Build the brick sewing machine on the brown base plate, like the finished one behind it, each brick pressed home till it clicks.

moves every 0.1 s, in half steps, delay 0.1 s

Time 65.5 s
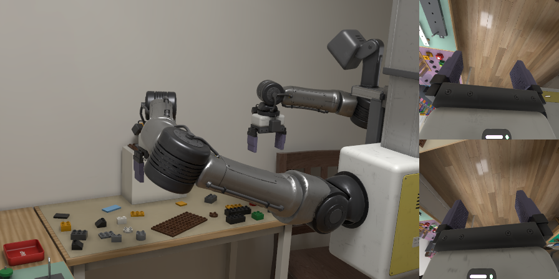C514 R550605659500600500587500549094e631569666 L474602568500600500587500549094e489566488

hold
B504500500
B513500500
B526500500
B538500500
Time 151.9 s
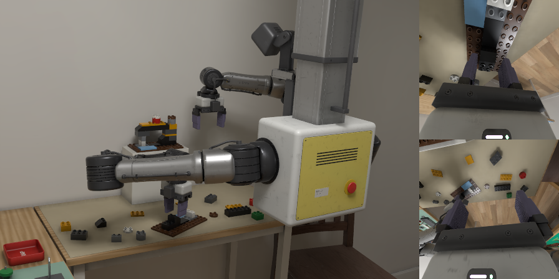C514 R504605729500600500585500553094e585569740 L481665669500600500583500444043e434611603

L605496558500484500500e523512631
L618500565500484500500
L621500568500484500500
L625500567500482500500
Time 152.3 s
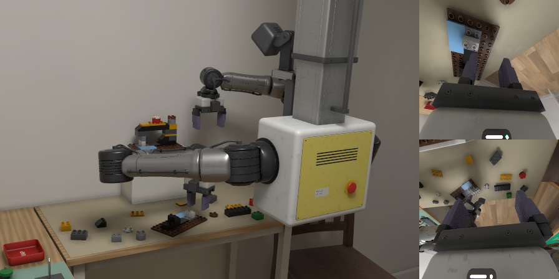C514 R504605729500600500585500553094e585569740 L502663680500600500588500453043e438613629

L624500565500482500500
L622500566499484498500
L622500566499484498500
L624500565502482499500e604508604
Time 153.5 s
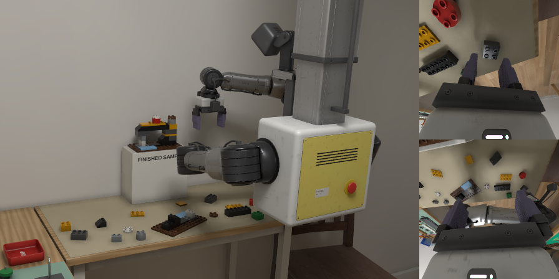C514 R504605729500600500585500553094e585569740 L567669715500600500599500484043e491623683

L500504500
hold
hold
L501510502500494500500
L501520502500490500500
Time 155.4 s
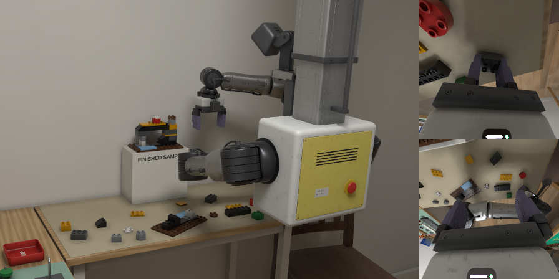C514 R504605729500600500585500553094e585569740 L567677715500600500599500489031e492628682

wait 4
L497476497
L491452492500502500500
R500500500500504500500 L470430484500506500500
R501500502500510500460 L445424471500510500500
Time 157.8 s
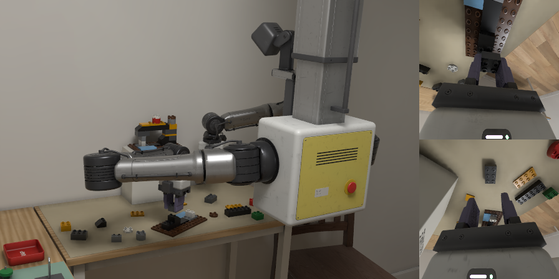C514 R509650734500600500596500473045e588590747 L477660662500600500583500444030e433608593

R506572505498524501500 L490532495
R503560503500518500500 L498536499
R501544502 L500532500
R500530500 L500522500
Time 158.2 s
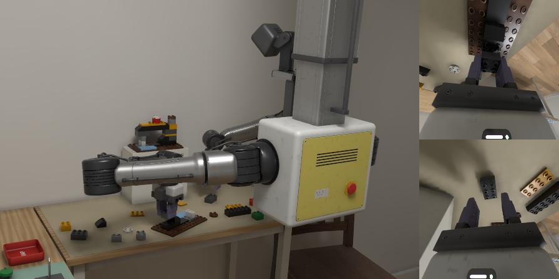C514 R510666735500600500590500455045e587598747 L473666660500600500582500442030e434610589

L501512502
R500502500
hold
hold
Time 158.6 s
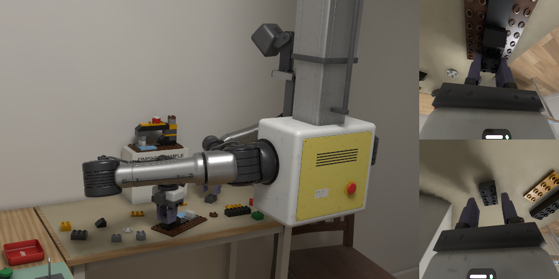C514 R510670735500600500589500455045e587600747 L473670660500600500582500442030e434611590

R500500500
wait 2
L501500502
L503500503
L503502503
hold
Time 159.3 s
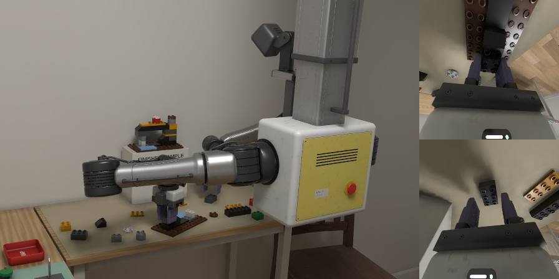C514 R510670735500600500589500455045e587600747 L473670661500600500582500442030e434611590

L498504501
L498506499
L500514500
L499522498
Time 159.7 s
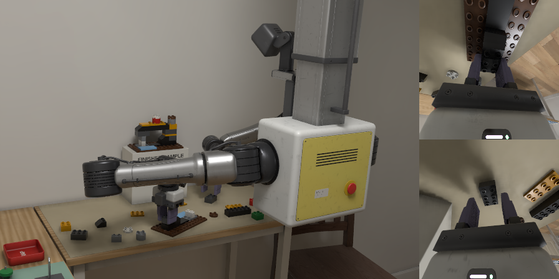C514 R510670735500600500589500455045e587600747 L473670661500600500581500442030e434612590

L499522498
L499518498
L499510498
L499504498
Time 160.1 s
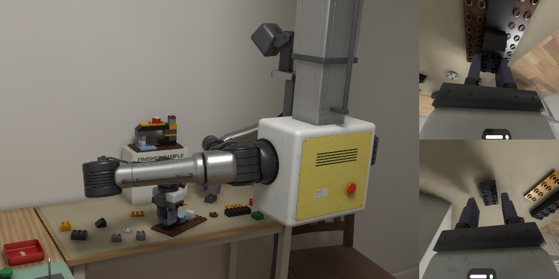C514 R509670735500600500589500455045e587600747 L473671661500600500581500442030e434612590

L499502498
hold
hold
hold
L500502500500500500513
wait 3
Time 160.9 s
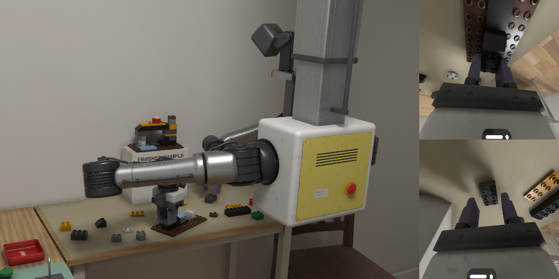C514 R510670735500600500589500455045e587600747 L473671661500600500582500442030e434612590

hold
hold
hold
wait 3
L497478497500498500500
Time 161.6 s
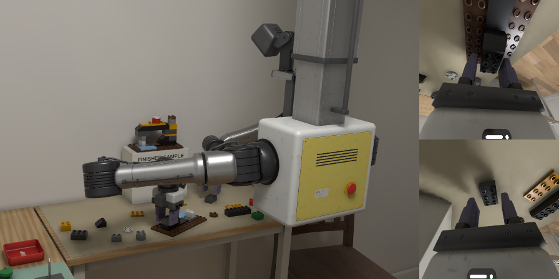C514 R510670735500600500589500455045e587600747 L473671661500600500582500442043e434612590

L489458493500494500500
L469448480500480500500
L445454462500464500500
L416472442500450500500e519466404
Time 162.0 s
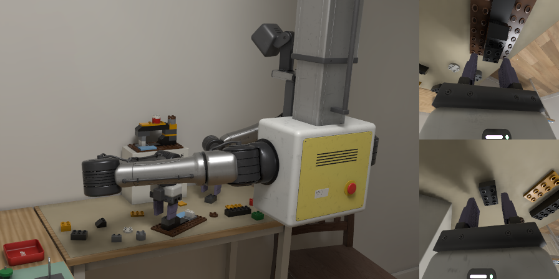C514 R510670735500600500589500455045e587600747 L470664659500600500585500448043e434609586

L395494427500442500500
L387512423500438500500
L393524428500440500500
L416532444500452500500
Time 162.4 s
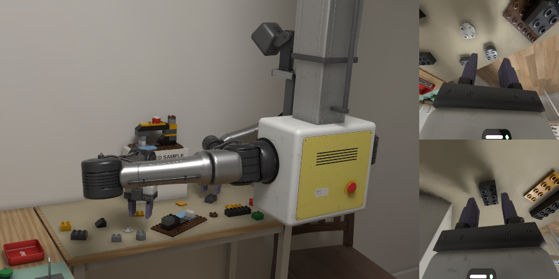C514 R510670735500600500589500455045e587600747 L450662645500600500599500485043e439603565

L443536463500464500500
L471532481498480501500
L489524493
L498514499
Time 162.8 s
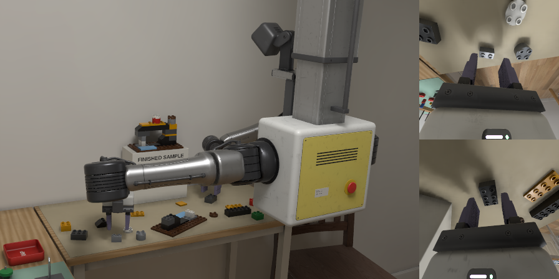C514 R510670735500600500589500455045e587600747 L437668636500600500599500513043e443602557

hold
hold
hold
L499508498500502500500
L497518497500504500500
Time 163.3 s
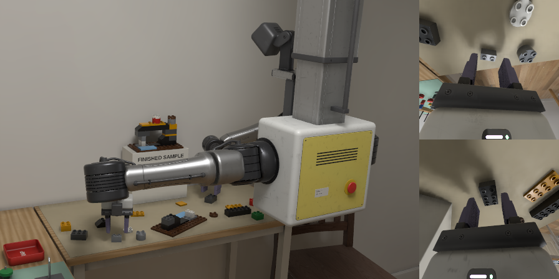C514 R510670735500600500589500455045e587600747 L436670636500600500599500513043e443602558

L497528497500504500500
L498530499
L500524500
L501516502
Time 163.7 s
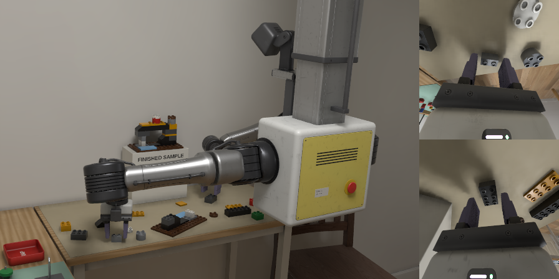C514 R510670735500600500589500455045e587600747 L436675635500600500599500511043e442603558

hold
L500502500
hold
hold
L500500500500500500460
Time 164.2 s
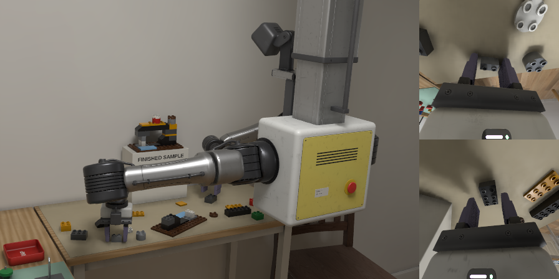C514 R510670735500600500589500455045e587600747 L436677636500600500599500511043e442604559

L500500500500500500460
L500500500500500500460
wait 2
L500500500500500500464
hold
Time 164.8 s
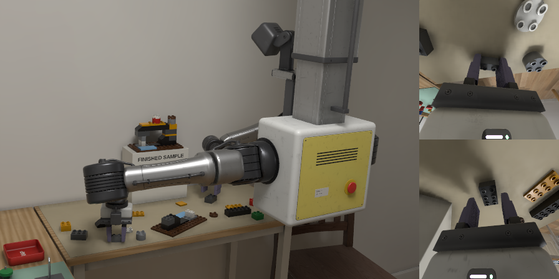C514 R510670735500600500589500455045e587600747 L436677636500600500599500511031e442604559

hold
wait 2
L503478503500502500500
L509454508500504500500
L523432522500510500500
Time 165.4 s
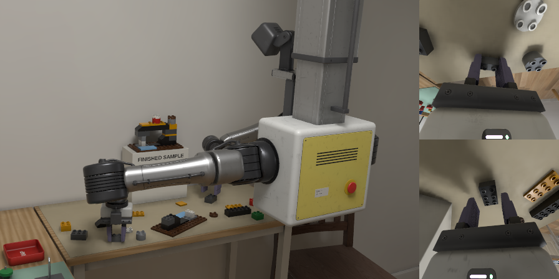C514 R510670735500600500589500455045e587600747 L436676636500600500599500510030e442603559

L541428540500518500500
L567448561500528500500
L584476579500532500500
L595494588500534500500e465516605
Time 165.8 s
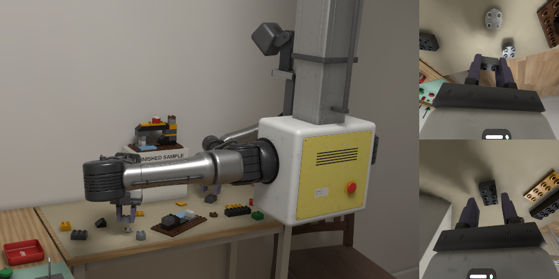C514 R510670735500600500589500455045e587600747 L445662643500600500600500498030e440603563

L599500591499534498500
L599500591499534498500
L598502590499534498500
L598500590502534499500e495516637
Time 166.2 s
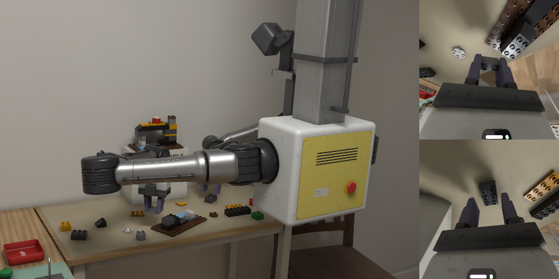C514 R510670735500600500589500455045e587600747 L465662662500600499596500473030e434607588

L595500588502534499500
L582504578500530500500
L566512560500526500500
L543520537500520500500
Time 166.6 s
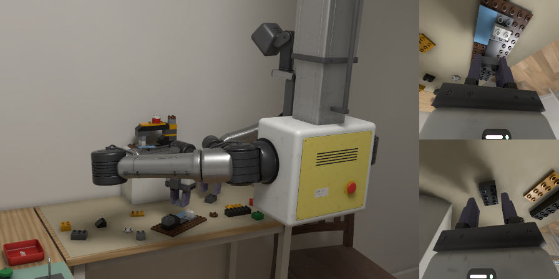C514 R510670735500600500589500455045e587600747 L485662680500600499587500451030e435611616

L522524518500512500500
L507524508
L501518504
L500508500
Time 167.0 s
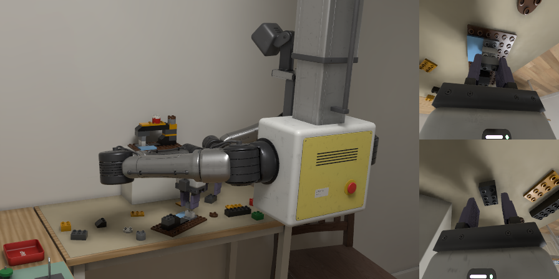C514 R510670735500600500589500455045e587600747 L491667686499600499582500442030e437614625

L499502498
hold
hold
hold
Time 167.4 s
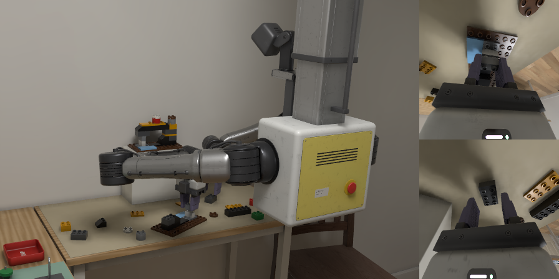C514 R510670735500600500589500455045e587600747 L491668686499600499582500443030e437615625

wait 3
L500502500
L502504499
L502504499
L500506500
L500510500
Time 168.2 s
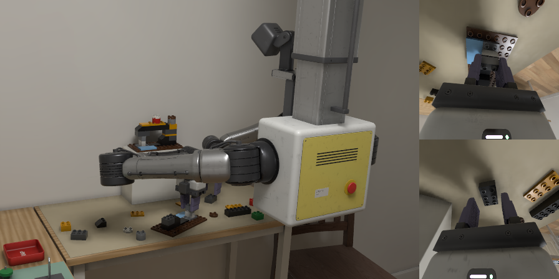C514 R510670735500600500589500455045e587600747 L491668686499600499582500443030e438615625

L500516500
L500514500
hold
L500506500
L500502500
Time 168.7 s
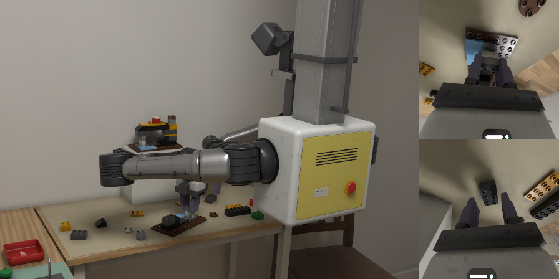C514 R510670735500600500589500455045e587600747 L491669686500600499582500442030e438616625

hold
hold
L500502500500500500513
hold
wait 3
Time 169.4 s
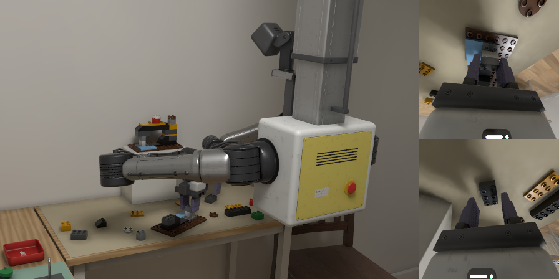C514 R510670735500600500589500455045e587600747 L491669686500600499582500442038e438616625

hold
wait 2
L500480500
L498464501
L484464503500508500500
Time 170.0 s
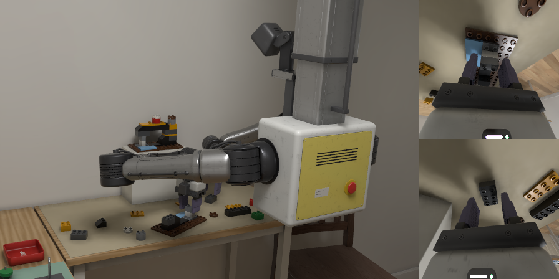C514 R510670735500600500589500455045e587600747 L491668686500600499582500442043e438615625

L466478504500518500500
L436488509500532500500
L406496514500544500500e487476458
L380500517500550500500
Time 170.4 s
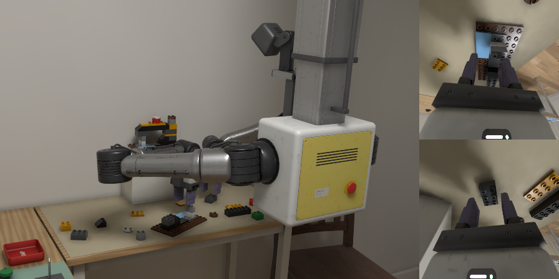C514 R510670735500600500589500455045e587600747 L484663687500600499574500432043e436612621

L366500519502554499500
L368508519502556499500
L377516516500554500500
L406526514500544500500
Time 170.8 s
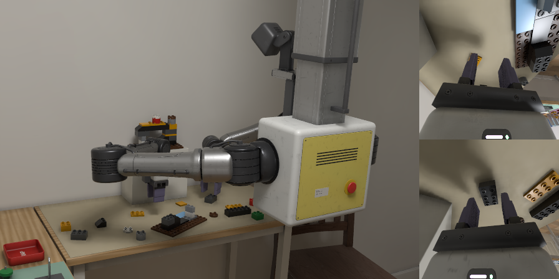C514 R510670735500600500589500455045e587600747 L457663691500600500543500410043e434609613

L436530509501532502500
L468530505501518502500
L489522503501508502500
L498512501
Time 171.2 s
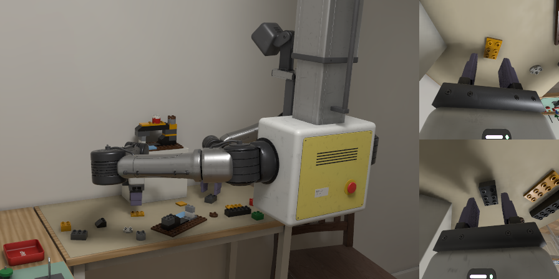C514 R510670735500600500589500455045e587600747 L442668693500600500520500402043e434610613

hold
hold
hold
L505502496
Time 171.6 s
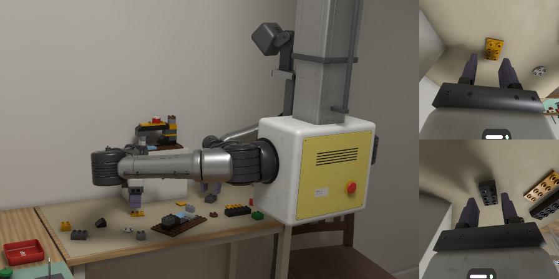C514 R510670735500600500589500455045e587600747 L442670693500600500519500402043e434611613

L510506493
L512516492
L509524495
L503528497
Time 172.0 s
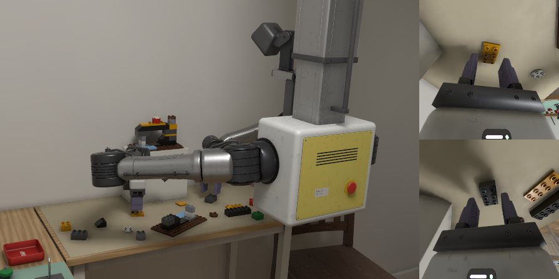C514 R510670735500600500589500455045e587600747 L444672692500600500519500402043e434612612

L500530500
L500526500
L500518500
L500508500
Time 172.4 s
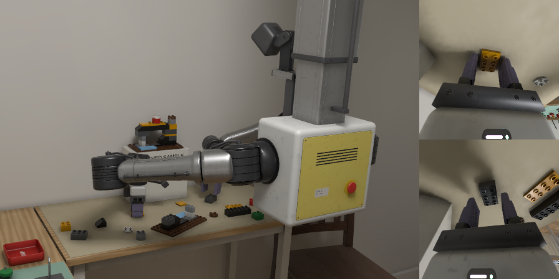C514 R510670735500600500589500455045e587600747 L444678692500600500519500402043e435614612

hold
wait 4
L500500500500502500460
L500500500500502500460
L500500500500500500460
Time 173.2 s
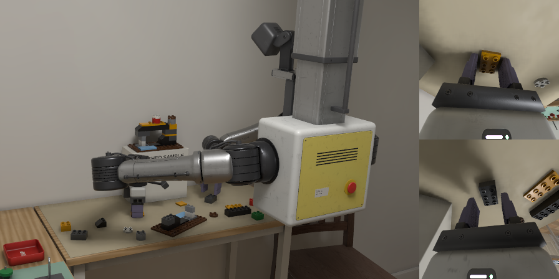C514 R510670735500600500589500455045e587600747 L444679692500600500518500402043e435615612

L500500500500500500460
hold
hold
hold
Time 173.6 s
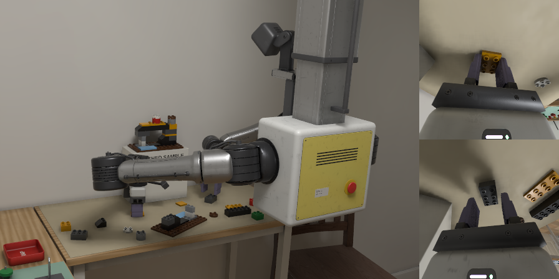C514 R510670735500600500589500455045e587600747 L444679692500600500518500402031e435615612

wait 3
L512478490500490500500e497486489
L527454477500480500500e494474479
L547432455500464500500
L570428433499448498500
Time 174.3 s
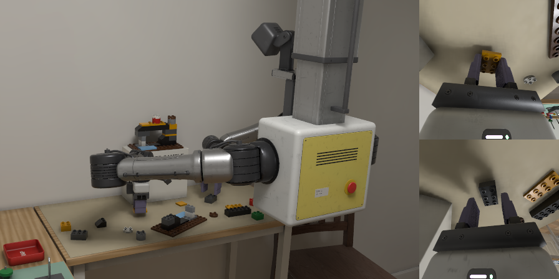C514 R510670735500600500589500455045e587600747 L448672688499600500528501404031e434612610

L590448417499438498500
L598476410498436499500
L590494419498440499500
L574502434499448498500
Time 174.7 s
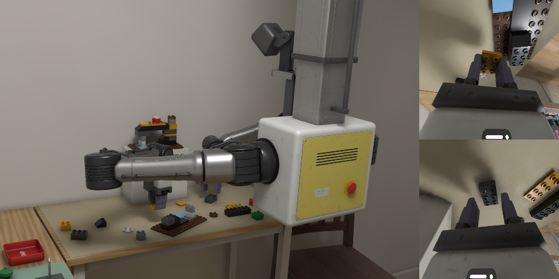C514 R510670735500600500589500455045e587600747 L466663671499600500566500425031e433609598

L547508456499464498500e501498481
L526512475499480498500e502500493
L510512491498490501500
L502512499
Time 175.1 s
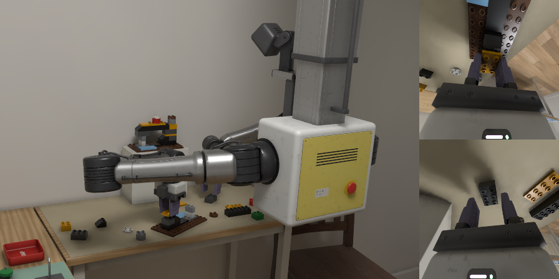C514 R510670735500600500589500455045e587600747 L475665663500600500582500442031e433609593

L500508500500500500500
hold
L500500500
hold
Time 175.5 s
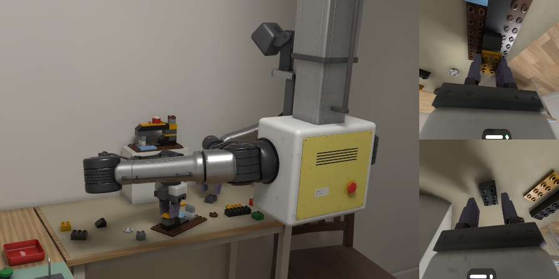C514 R510670735500600500589500455045e587600747 L475666663500600500582500443031e434610593

hold
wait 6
L500502500
hold
L500504500
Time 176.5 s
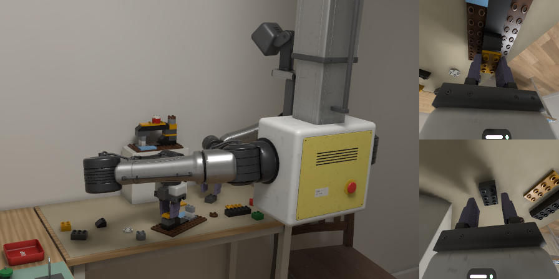C514 R510670735500600500589500455045e587600747 L475666663500600500582500443031e434610594

R500502500 L500506500
R500510500 L500518500
R502518501500498500500 L499530498
R502526501 L499528498
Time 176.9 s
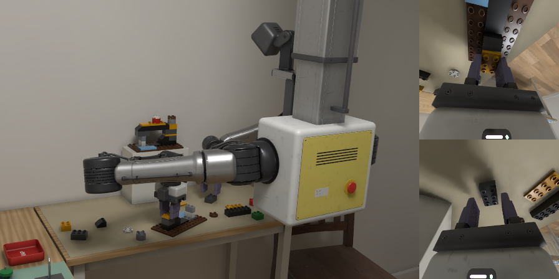C514 R510671735500600500589500455045e587600747 L475667663500600500582500443031e434610594

R502530501 L499524498
R504526499 L499514498
R502516499 L499504498
R502506499 L499502498
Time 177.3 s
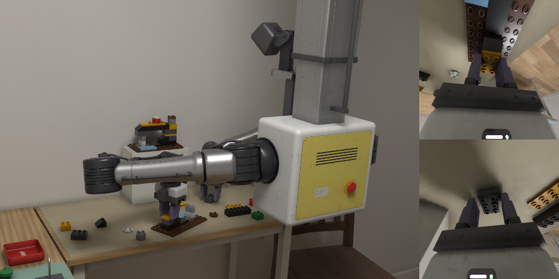C514 R510676735500600500590500456045e586604746 L475667663500600500582500442031e434610593

hold
R500500500
hold
R500500500500500500460 L500502500500500500513
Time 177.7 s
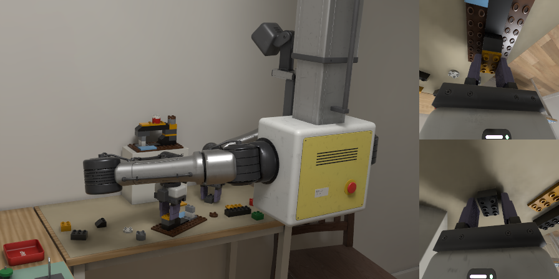C514 R510677735500600500590500455045e586604746 L475667663500600500582500443031e434611593

R500500500500500500460
R500500500500500500460
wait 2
R500500500500500500461 L500500500
hold
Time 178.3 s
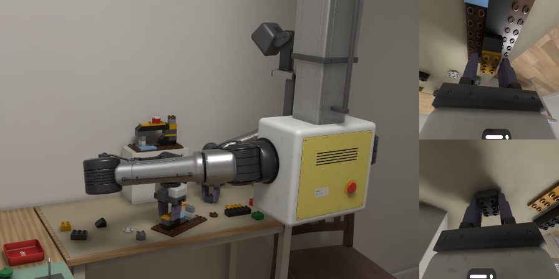C514 R510677735500600500590500456032e586604746 L475668663500600500582500443044e434611593

hold
hold
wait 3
R497478489 L496484499500502500500
R491452476500502500500 L488470495500506500500
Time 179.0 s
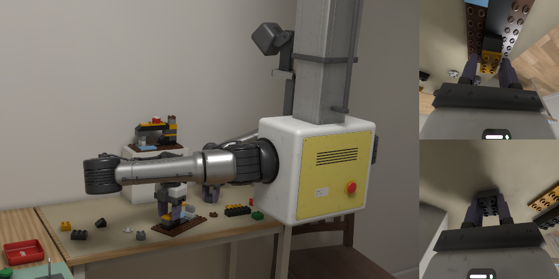C514 R510677735500600500590500455030e586604746 L475667663500600500582500442044e434611593

R482430455500504500500 L465474488500514500500
R477424436500506500500 L442486480500526500500
R469440417500508500500 L409494467500536500500
R464468407498508501500 L383498458500544500500
